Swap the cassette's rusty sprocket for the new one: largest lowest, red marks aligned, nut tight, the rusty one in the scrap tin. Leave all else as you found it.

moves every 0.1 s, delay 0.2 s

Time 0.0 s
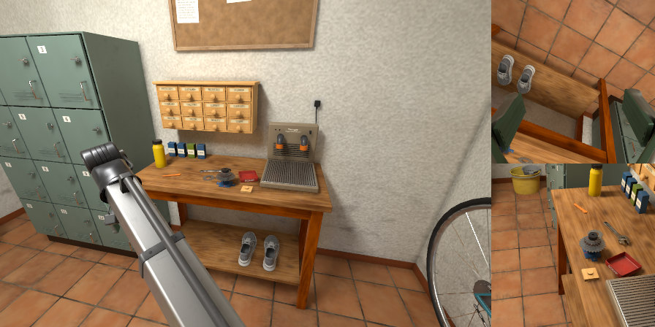C524 R416606369507599514405511471096e429561346

hold
B503500500
B511500500
B523500500
B535500500
B546500500
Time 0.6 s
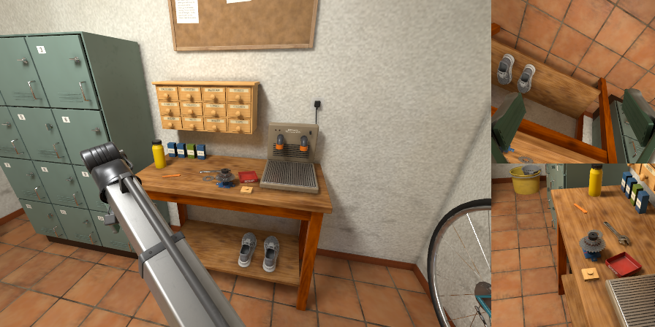C524 R417602371507599515405511471096e429557348

B554500500
B560501500
B565501500
B568500500
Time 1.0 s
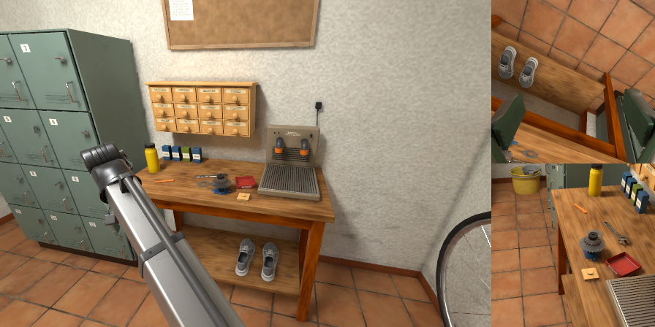C523 R421603374507599515405511470096e433557347

B568500500
B566500500
B562500500
B556500500
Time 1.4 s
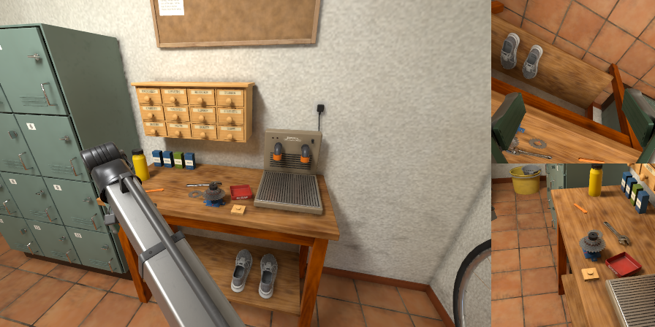C524 R424602375507599514405511471096e436556348

B548500500
B539500500
B529501500
B517500500
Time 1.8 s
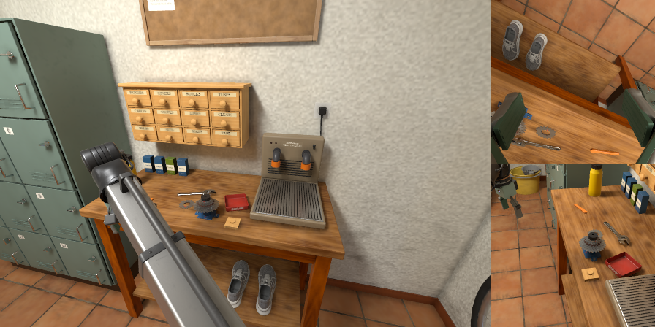C524 R421603375507599514405511472096e432558349

hold
hold
hold
hold
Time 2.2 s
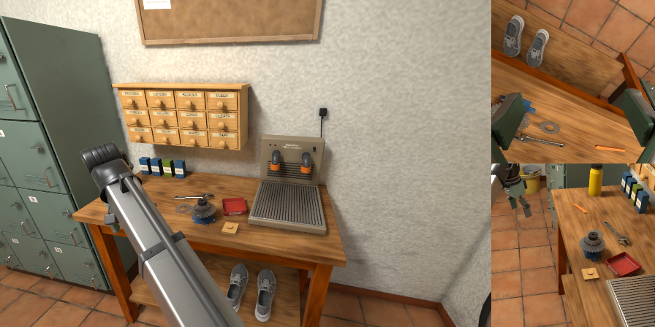C525 R418609369507599514405511471096e430564346

hold
hold
R506500510502515503500
R512500520503530507500
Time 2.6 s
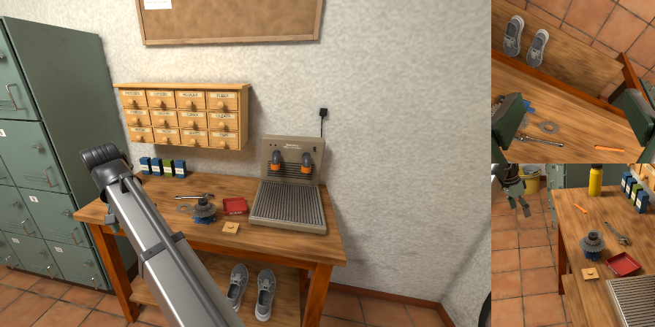C525 R418609370507599514405511471096e430564346

R518501530505545510500
R521501535505553513500
R522501537505558514500
R523501538505559515500
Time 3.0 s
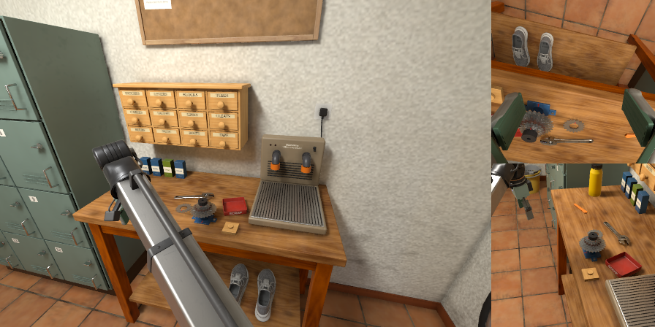C525 R422609376505599516400505504096e433564350

R523502539504560515500
R524502539504560516500
R523503539503560516500
R523503539502559517500
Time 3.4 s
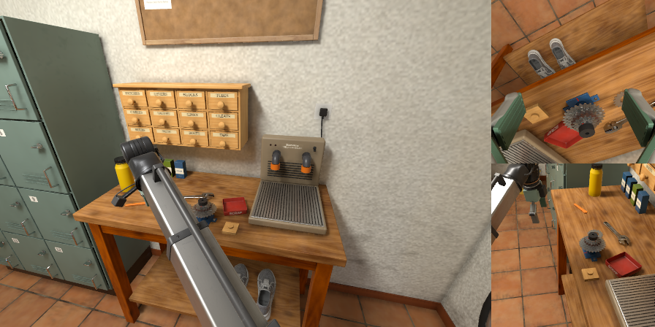C525 R429610388500598519424488564096e442564359

R523504538501559517500
R523505539501559518500
R524506538500559518500
R523506538499559519500
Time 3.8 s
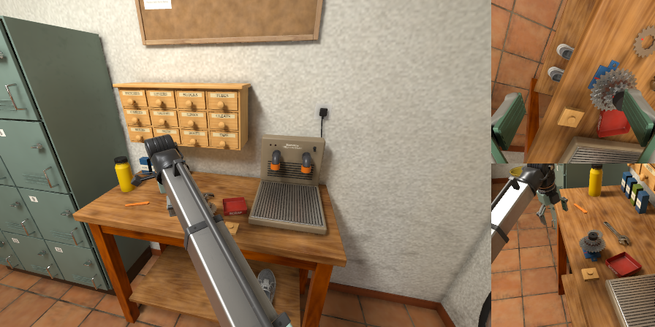C525 R435611399496597522475478594096e451566369

R523507538498559520500
R523508538498559520500
R523510538497558521500
R523511537497557521500
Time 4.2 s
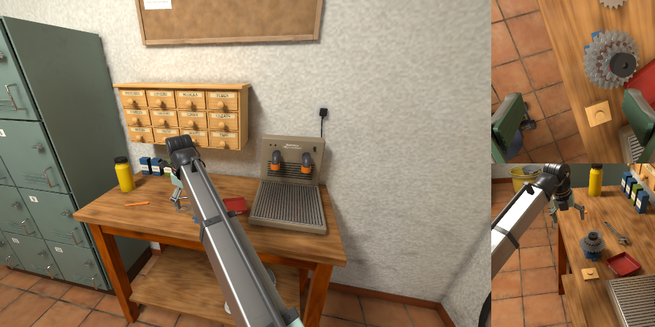C525 R444613413491596526550482584096e460568378

R521513534496553520500
R517513528496546517500
R511510519497532512500
hold
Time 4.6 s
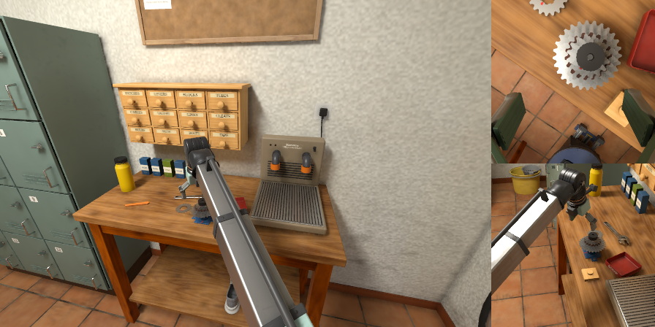C525 R451617425486595529592502538096e468572387

hold
hold
hold
hold
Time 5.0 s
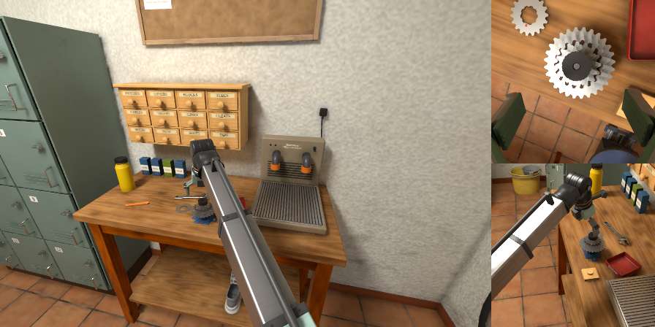C525 R453619429485594530598510518096e472574391

R500503504496503499460
R499506508492506498500
R498509512488509496500
R497511513485511495500
R497513513484512495500
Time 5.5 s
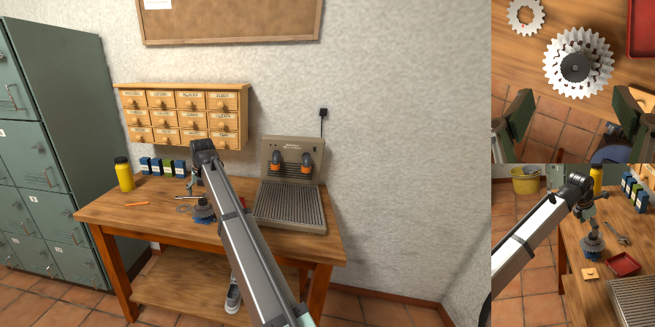C525 R453619430487595528598510515080e471574393

R497514513484513495500
R497516511485512494500
R498516508487511494500
R499519505491507496500
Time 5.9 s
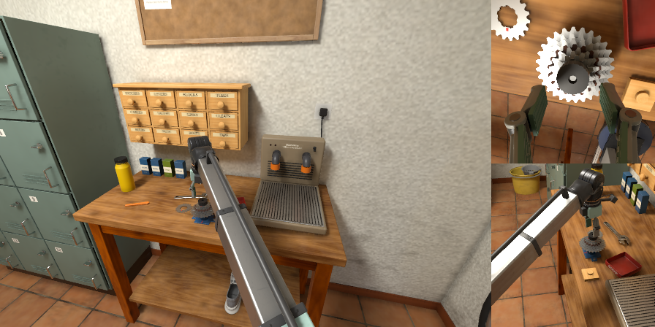C525 R452624434495599510600505499056e466575405

R500521502495504498500
R500517501
hold
hold
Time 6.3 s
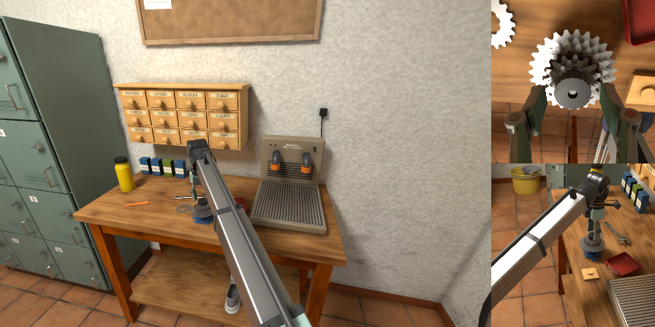C525 R452629436500600501600500491056e462580414

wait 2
R500500500500500500460
R500500500500500500460
R500500500500500500460
R500500500500500500460
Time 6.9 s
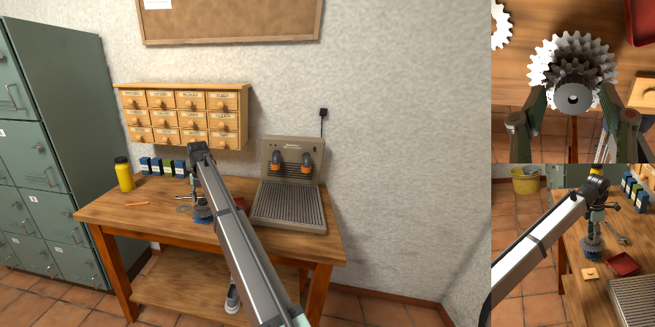C525 R452632436500600500600500491056e462582414

R500500500500500500490
R500500500500500500490
R500500500500489500490
R500500500500468500500
R500500500500448500500
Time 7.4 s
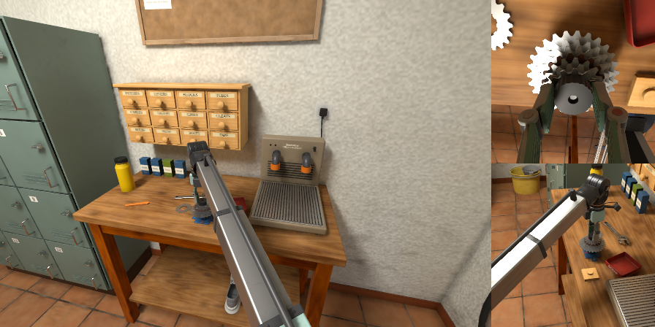C525 R452632436500600500600500491039e462582414

R500500500500437500500
R500500500500433500500
R501500500500432499500
R501500500500431499500
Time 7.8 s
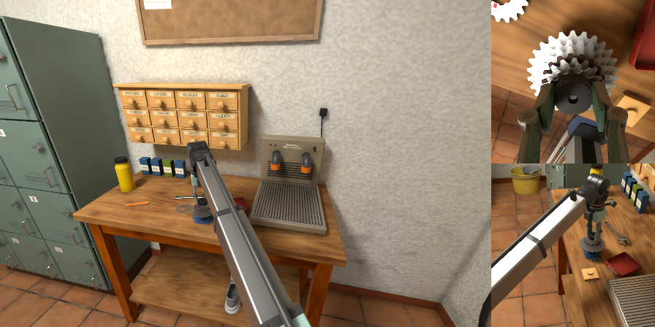C525 R451632436500600500594500535039e462582414

R501500500500431499500
R501500500500431499500
R501500500500431499500
R501500500500431500500
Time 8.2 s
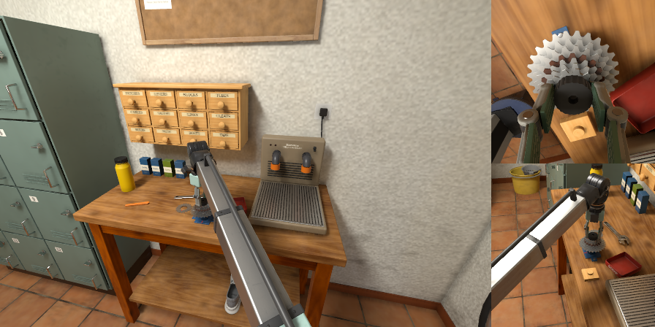C525 R451631436500600500552500585039e462582414

R501500500500431500500
R501500500500431500500
R501500501500431500500
R501500501500431500500
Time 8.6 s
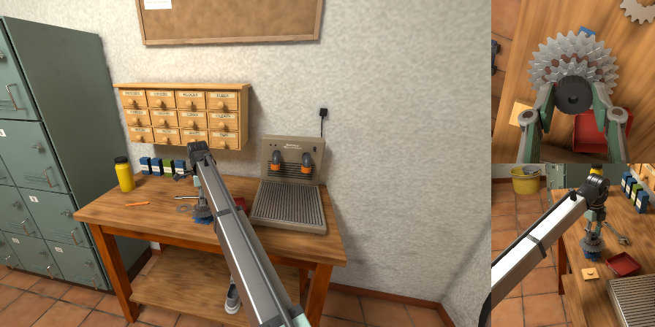C525 R451631436500600500468500595039e462582414

R501499501500431500500
R501499501500431500500
R501499501500431500500
R501499501501443500500
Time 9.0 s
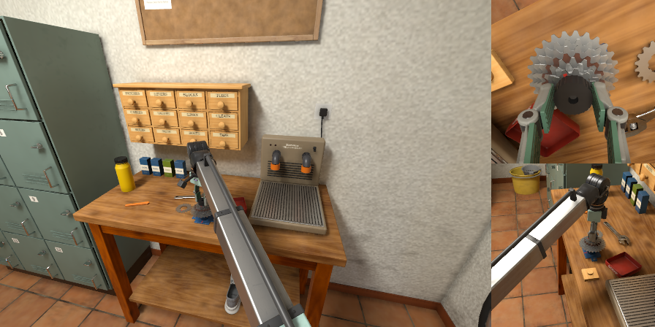C525 R451631436500600500411500546039e462582414

R500500501501463500500
hold
hold
hold
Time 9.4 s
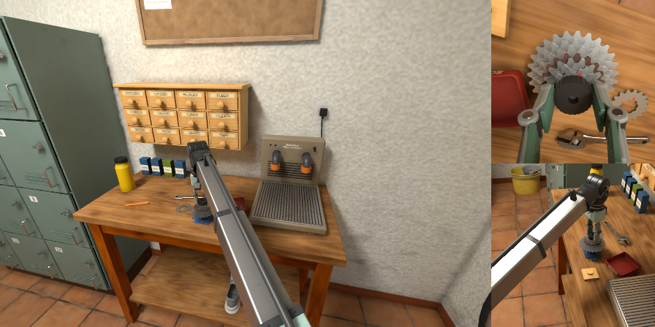C525 R452631436500600500402500482039e462582414

hold
R500500501500504500510
R500500501500511500507
R500500501500531500500
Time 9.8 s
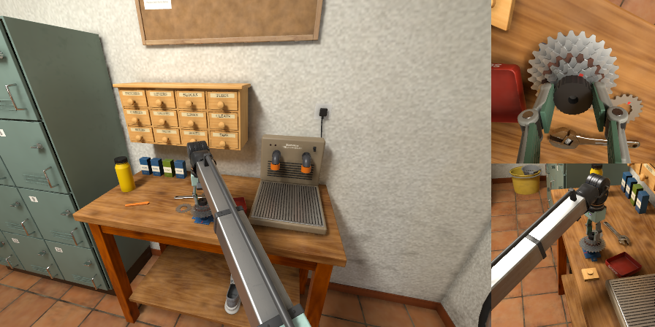C525 R452631436500600500403500477039e462582414

R500500500500550500500
R500500500500565500500
R500500500500571500500
R500500500500573500500
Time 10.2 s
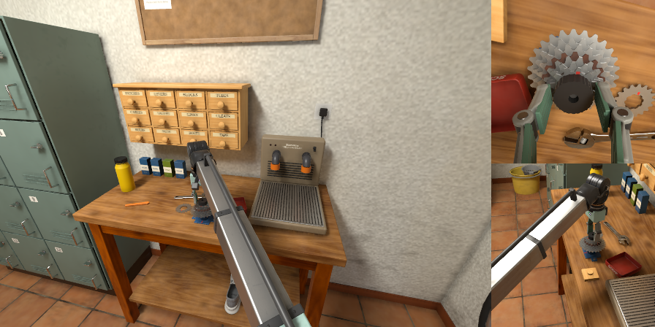C525 R452631436500600500400500504046e462582414

R500500500500574500500
R500500500500574500500
R500500500500574500500
R500500500500574500500
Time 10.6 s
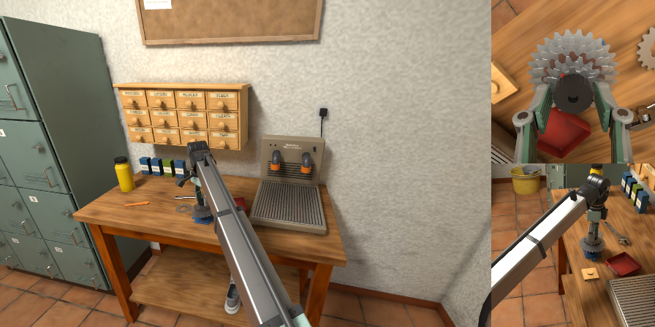C525 R452631436500600500433500574046e462582414

R500500500500574500500
R500500500500574500500
R500500500500574500500
R500500500500574500500
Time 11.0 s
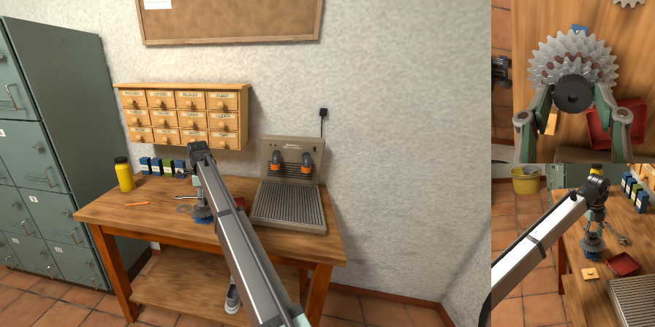C525 R452631436500600500509500600046e462582414

R500500500500574500500
R500500500500573500500
R500500500500573500500
R500500500500574500500
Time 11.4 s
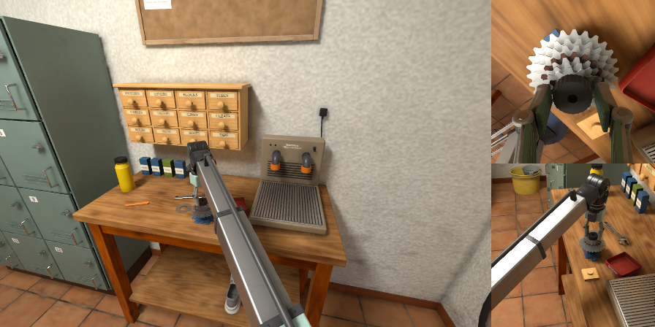C525 R452631436500600500580500560046e462582414

R500500500500574500500
R500500500500574500500
R500500500500574500500
R500500500500574500500
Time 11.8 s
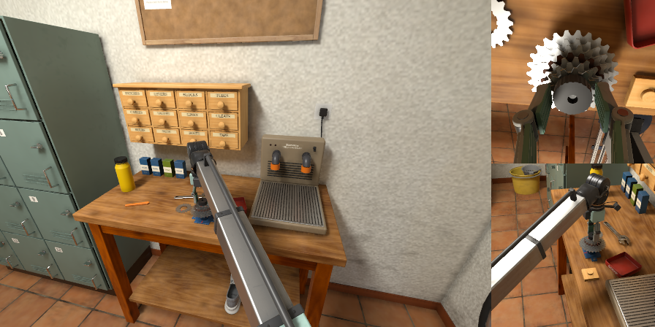C525 R452631436500600500598500483046e462582414

R500500500500574500500
R500500500500574500500
R500500500500574500500
R500500500501574500500
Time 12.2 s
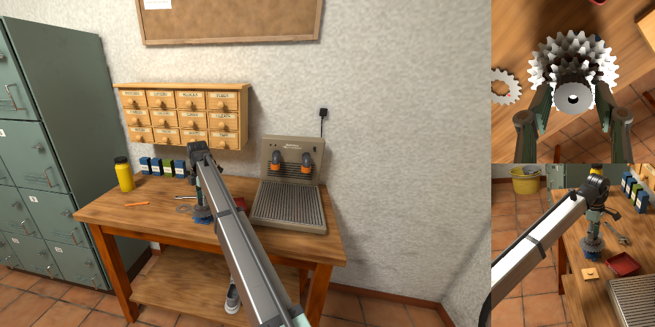C525 R452631436500600500562500422046e462582414

R500500500501574500500
R500500500501574500500
R500500500500570500500
R500500500500551500500
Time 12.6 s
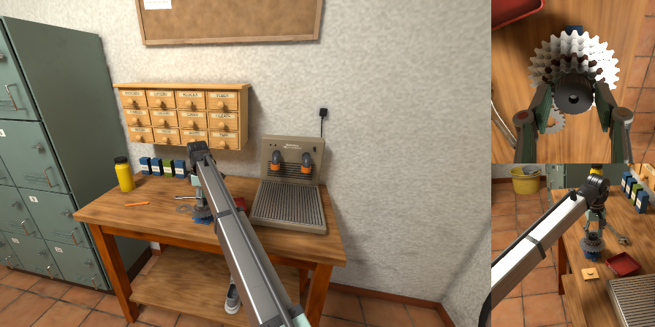C525 R452631436500600500485500401046e462582414

hold
R500500500500511500500
hold
hold
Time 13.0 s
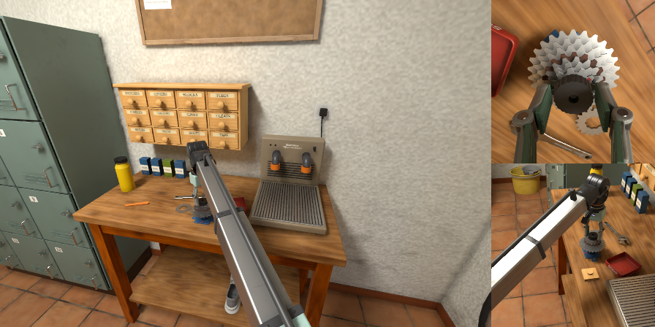C525 R452631436500600500424500435046e462582414

hold
R500500500500498500460
R500500500500493500460
R500500500500473500460
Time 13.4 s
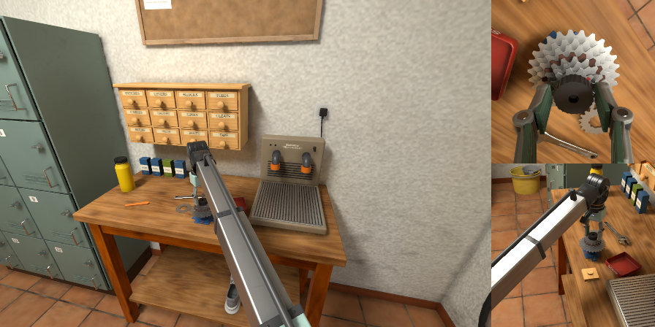C525 R452631436500600500421500439046e462582414

R500500500500452500490
R500500500500436500490
R500500500500429500490
R500500500500427500500
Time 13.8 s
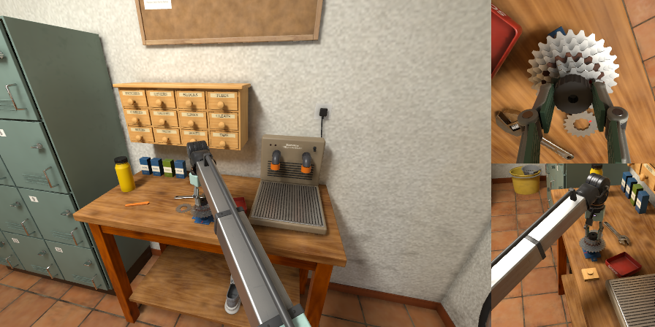C525 R452631436500600500445500417039e462582414

R500500500500426500500
R500500500500426500500
R500500500500425500500
R500500500500425500500
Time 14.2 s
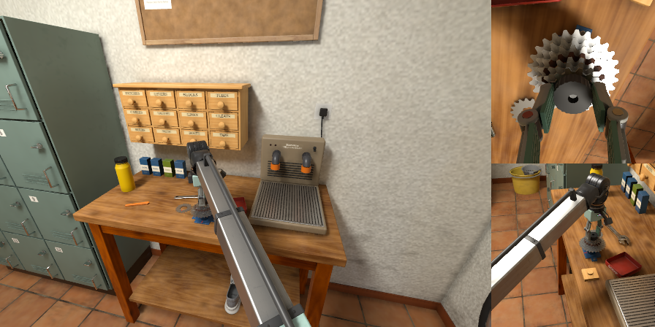C525 R451631436500600500522500402039e462582414

R500500500500425500500
R500500500500426500500
R500500500500426500500
R500500500500426500500
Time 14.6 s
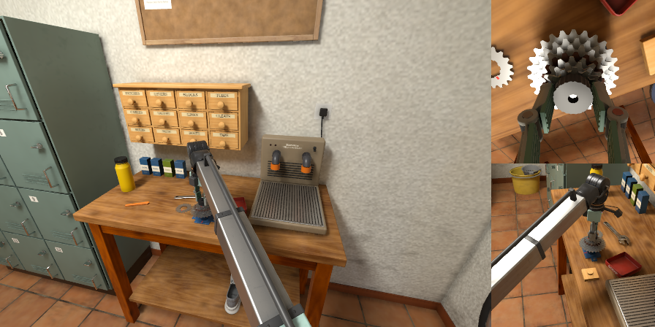C525 R451631436500600500587500451039e462582414

R500500500500425499500
R500500500500425499500
R500500500500425499500
R500500500500426499500
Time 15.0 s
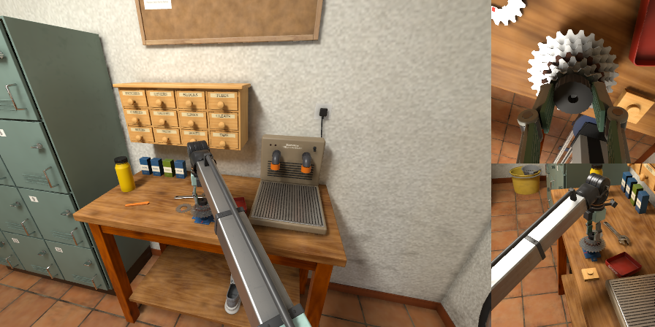C525 R452631436500600500595500531039e462581414

R500500500500426499500
R500500500500426499500
R500500500500425500500
R500500500500425500500
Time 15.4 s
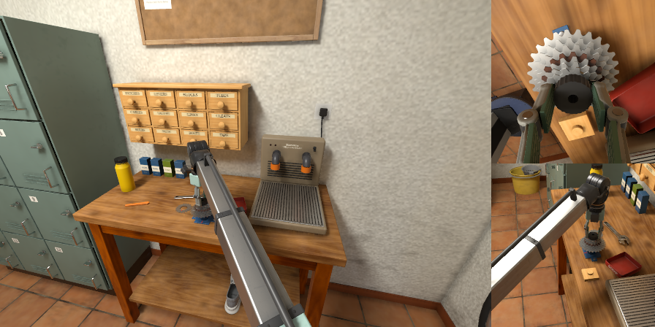C525 R452631436500600500541500591039e462581414

R500500500500425500500
R500500500500426500500
R500500500500426500500
R500500500500426500500
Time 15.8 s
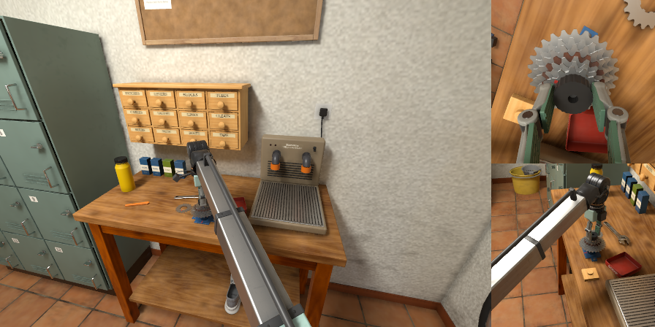C525 R452631436500600500460500592039e462581414

R500500500500425500500
R500500500500425500500
R500500500500429500500
R500500500500449500500
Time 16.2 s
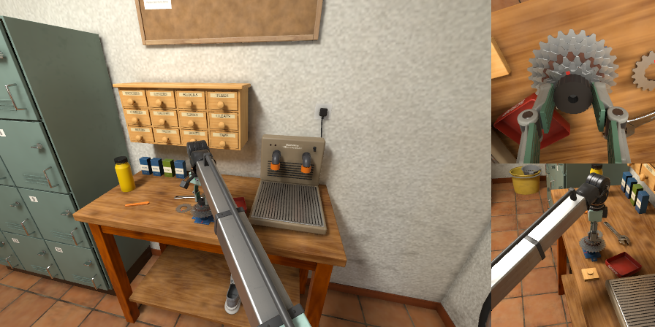C525 R452631436500600500405500532039e462581414

R500500500500471500500
hold
hold
hold
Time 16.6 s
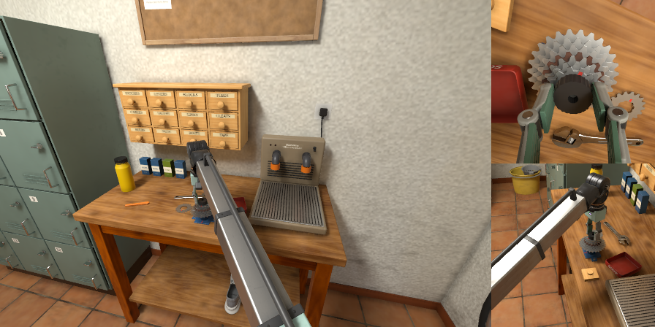C525 R452631436500600500402500479039e462581414

hold
R500500500500504500510
R500500500500511500507
R500500500500530500500
R500500500500550500500
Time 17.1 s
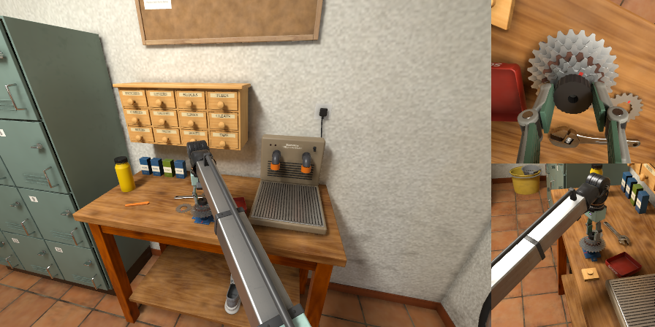C525 R452631436500600500402500478039e462581414

R500500500500564500500
R500500500500571500500
R500500500500573500500
R500500500500574500500
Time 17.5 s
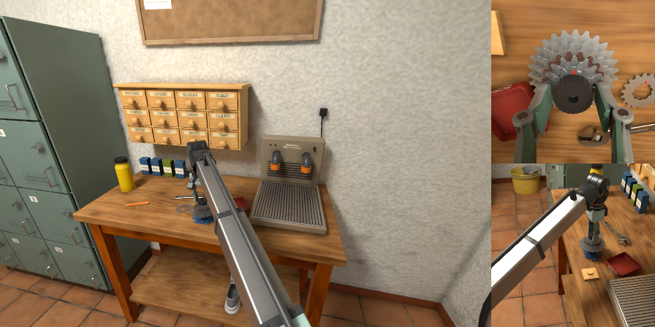C525 R452631436500600500403500522046e462581414

R500500500500574500500
R500500500500574500500
R500500500500574500500
R500500500500574500500
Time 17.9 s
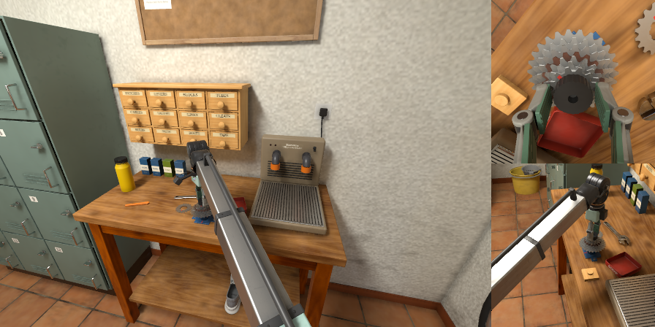C525 R452631436500600500450500586046e462581414

R500500500500574500500
R500500500500574500500
R500500500500574500500
R500500500500574500500
